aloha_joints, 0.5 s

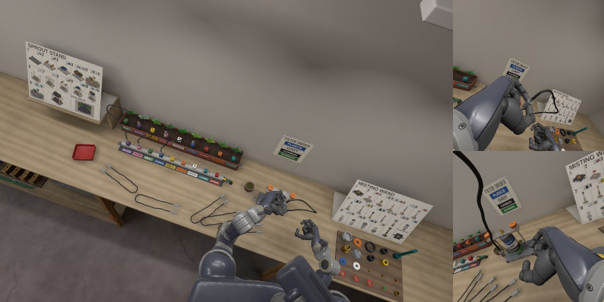R joints 18 -5 -4 129 36 -74 39, 436 -127 204, 28 80 -53, 92 -39 -10, 18, tips 17 24 106, 17 70 108, 6 43 74, -10 40 66, -21 39 59. L joints -6 46 -7 135 27 -106 80, 416 10 437, 24 -89 -39, -97 -25 0, 3, tips 17 -34 106, 18 -57 108, 7 -45 62, -10 -43 56, -22 -41 50. Torso joints 568. Base. Camera -75 283 1471, 53 3 -85, 29 -94 15
[-0.104, 0.803, -0.116, 2.352, 0.467, -1.854, 1.403, 0.03, 0.017, -0.034, 0.106, 0.018, -0.057, 0.108, 0.007, -0.045, 0.062, -0.010, -0.043, 0.056, -0.022, -0.041, 0.050, 0.310, -0.086, -0.074, 2.247, 0.634, -1.288, 0.683, 0.18, 0.017, 0.024, 0.106, 0.017, 0.070, 0.108, 0.006, 0.043, 0.074, -0.010, 0.040, 0.066, -0.021, 0.039, 0.059, 0.568, 0.000, 0.000, 0.000]

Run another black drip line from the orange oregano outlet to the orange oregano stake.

[-0.104, 0.802, -0.116, 2.352, 0.467, -1.852, 1.403, 0.00, 0.018, -0.041, 0.104, 0.020, -0.049, 0.102, 0.007, -0.046, 0.062, -0.010, -0.043, 0.055, -0.021, -0.041, 0.051, 0.130, -0.202, -0.404, 2.161, -0.087, -0.832, 1.459, 0.18, 0.017, 0.024, 0.106, 0.016, 0.070, 0.108, 0.006, 0.043, 0.073, -0.010, 0.040, 0.066, -0.021, 0.040, 0.059, 0.568, 0.000, 0.000, 0.000]
